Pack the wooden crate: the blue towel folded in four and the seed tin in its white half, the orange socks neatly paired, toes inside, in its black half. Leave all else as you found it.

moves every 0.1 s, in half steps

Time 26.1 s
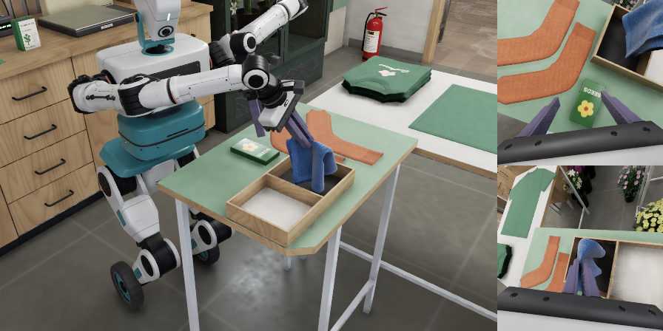C533 R537657517553582521453549427008e430621513 L508675569524595482480487403102e533598642

L476518480506554475500
L476516480506550477500
R500502500 L481514484504540482500
L489510489503528488500
L494506495503514494500
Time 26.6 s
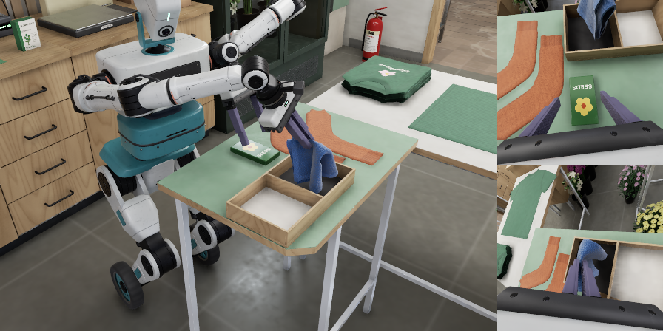C533 R537657517553582521453549427008e429621513 L503679564533591475441499419099e530595633

L498502498502504498500
hold
hold
hold
hold
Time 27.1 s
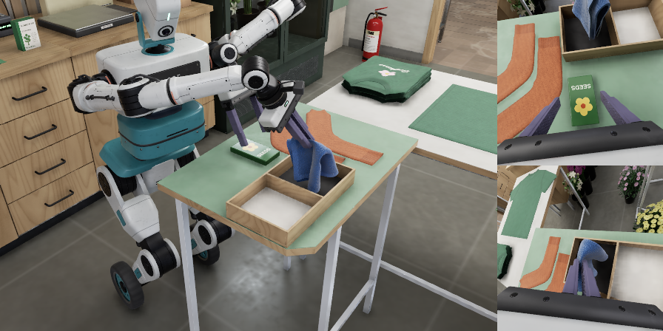C533 R537657517553582521453549427008e429621513 L503679564534591475440500420099e530595632

hold
hold
hold
hold
hold
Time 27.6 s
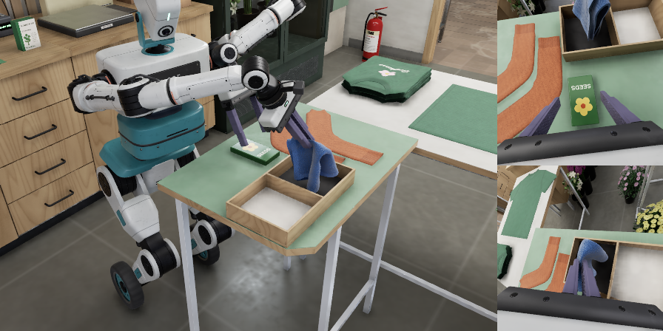C533 R537657517553582521453549427008e429621513 L503679564534591475440500420099e530595632

hold
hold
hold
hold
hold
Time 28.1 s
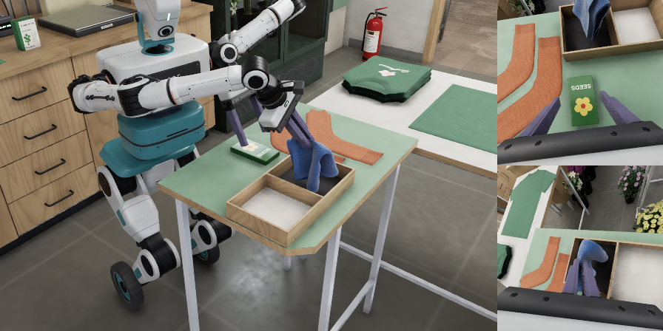C533 R537657517553582521453549427008e429621513 L503679564534591475440500420099e530595632

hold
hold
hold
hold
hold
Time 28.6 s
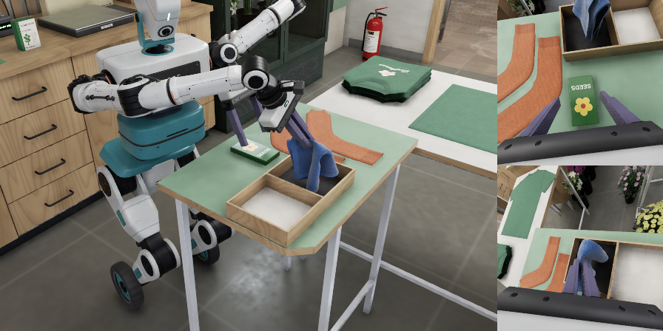C533 R537657517553582521453549427008e429621513 L503679564534591475440500420099e530595632

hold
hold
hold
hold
R500504498
R495522490
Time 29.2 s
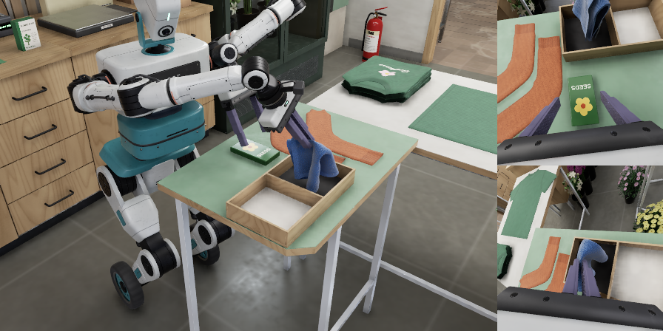C533 R537657517553582521453549427008e429621513 L503679564534591475440500420099e530595632

R486540481
R475546466502502500500
R466542455 L500502500
R459538447 L500514498
R455532446 L498528496500502500500
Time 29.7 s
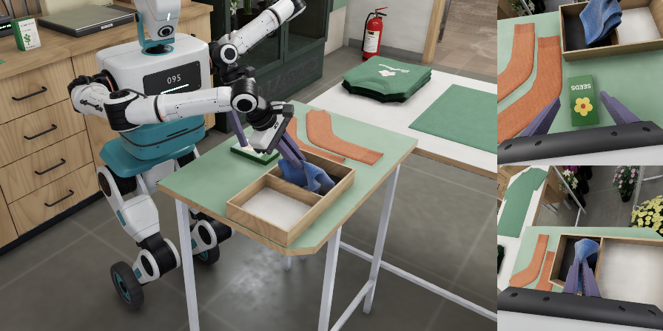C533 R530668507554582520452549427008e421627504 L503681564534591475440500420099e530596631

R455530444 L498538494498504500500
R455528446 L500542494e502510480
R457528447 L500536496500502500500
R460526449 L500524498500502500468
R462528451 L500512500
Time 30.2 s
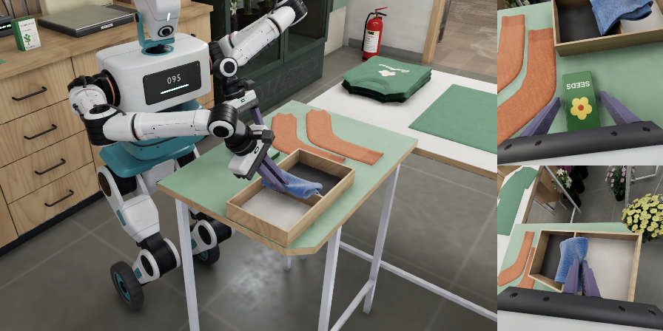C533 R518676492554582521453550427008e410632497 L502690563533591473438500422099e531598626

R464528453 L502502500
R466528459
R471526464
R477524470
R482520473498500500517
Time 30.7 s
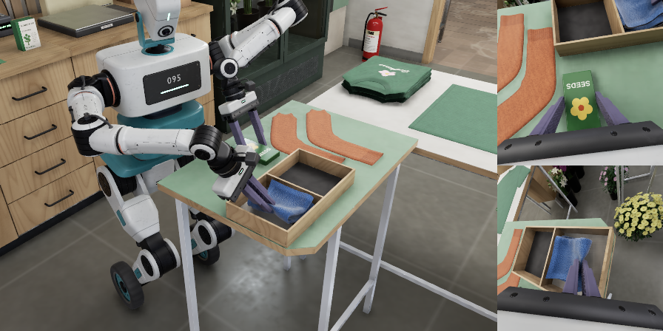C533 R510683482554582521453549427008e404637494 L502690563533591473438499422075e531599626

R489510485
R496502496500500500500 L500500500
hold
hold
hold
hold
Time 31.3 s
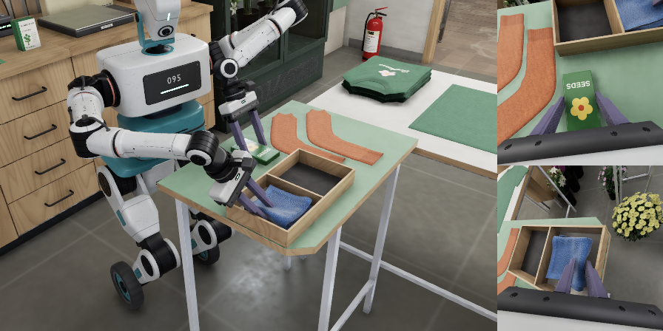C533 R508684480554582520453549427025e403638493 L503690562533591473438499422075e531599626

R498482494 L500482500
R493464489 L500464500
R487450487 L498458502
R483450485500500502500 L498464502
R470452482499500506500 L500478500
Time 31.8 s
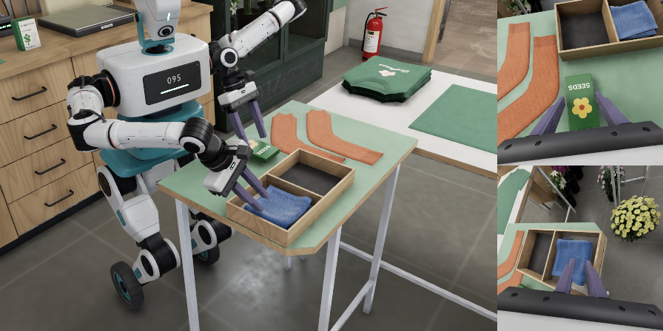C533 R505674476553583520452548427025e403633494 L502682563533590473438499422076e531596630

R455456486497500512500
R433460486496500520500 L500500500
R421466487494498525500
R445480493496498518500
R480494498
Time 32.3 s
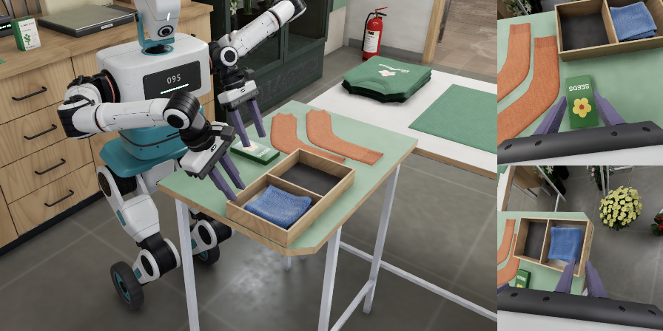C533 R490665473539590517446538425025e399625494 L502681563533590473438499422067e531596631

hold
hold
R500500500 L500500500500500500532
hold
hold
hold
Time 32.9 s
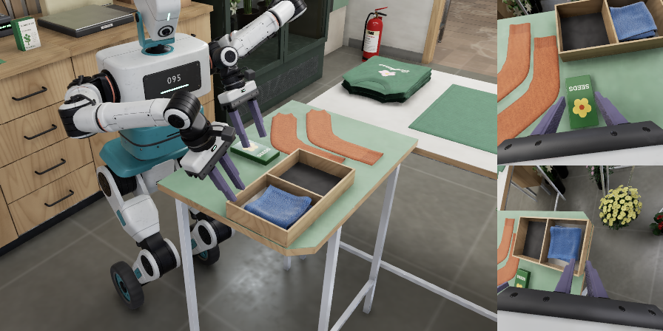C533 R490665473539591517446537425025e399625494 L502682563533591473438499422084e531596631

hold
hold
L500512500500498500500
L500532502500494500500
L500542504502492500500
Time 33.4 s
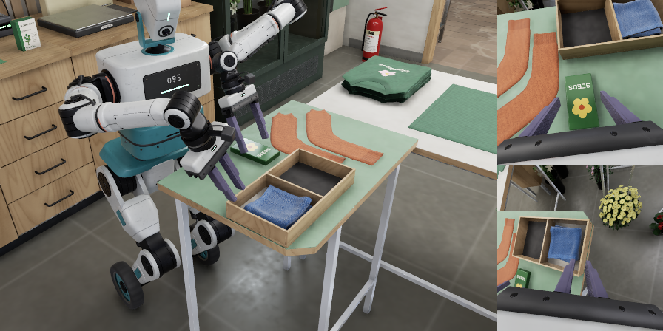C533 R490665473539591517446537425025e399625494 L502686563534591474440500420099e531597629

L500536502
L502524500500498500468
L502512500
L502504500
hold
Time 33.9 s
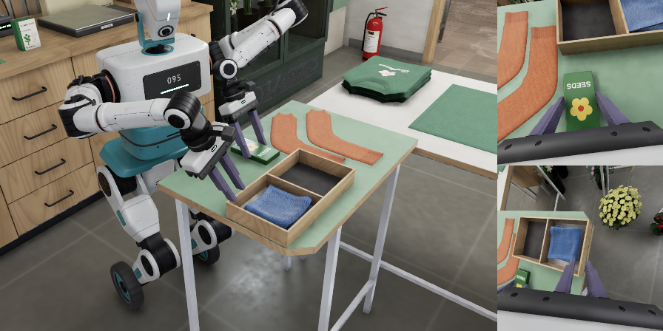C533 R490665473539591517446537425025e399625494 L503691563534591475441500419076e531599625

hold
hold
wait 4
R477502494494494500504 L500474500
R451506486488484501511 L500450494
R420510475480474502500 L502440470e485478507
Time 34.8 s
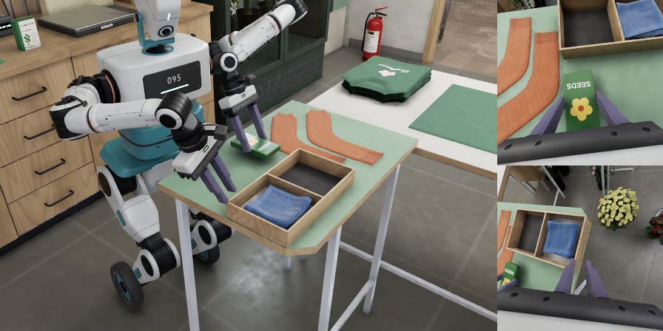C533 R483666471537592514452532418025e394625493 L503684562534591475441500419076e531597628

R399514466476468504519 L509440439e481480484
R387516463474464506500 L514440408500502500500e479488462
R385514463474462506507 L517442390e475496446
R387514463475462508500 L518448382498502498500e470500434
R393514467477464508500 L520456378498502498500e468506426
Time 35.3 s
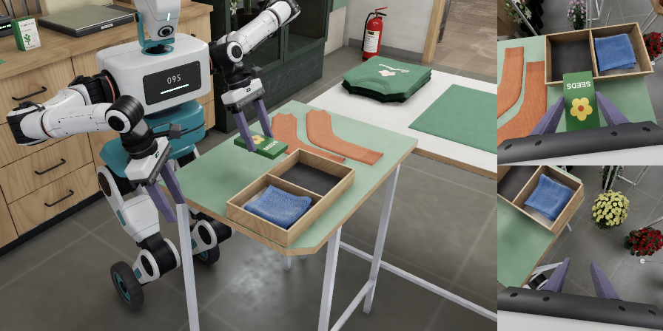C533 R452670462529596502482508402051e370627491 L507668535534591476440500420076e524595616

R420512475483472507500 L520468374498504498500e463514419
R447508484489482507500 L519482372e457524413
R473504492 L519496370
R492500497500498502503 L519508372
L518520380
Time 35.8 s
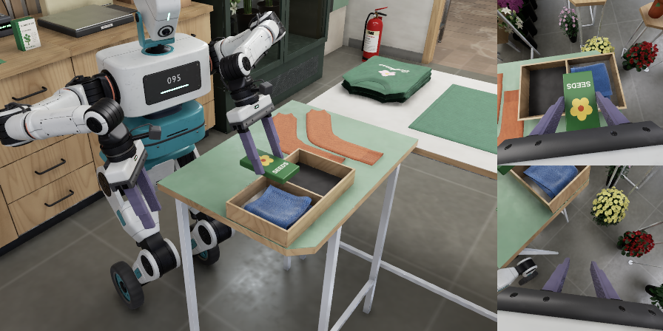C533 R442672458526597498494500400051e361629492 L512666501533591476439501420076e512603592

R502500502500500500500 L517532396498502498500
L514550431
L513562465
L511556485
L505544494
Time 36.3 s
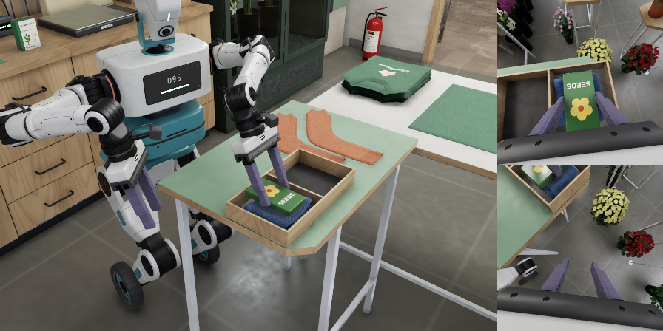C533 R442672459526597498494500400054e361629492 L515680487533591475439500421076e503617579

L502534498
L500526500498500500517
L500514502
L502502502
hold
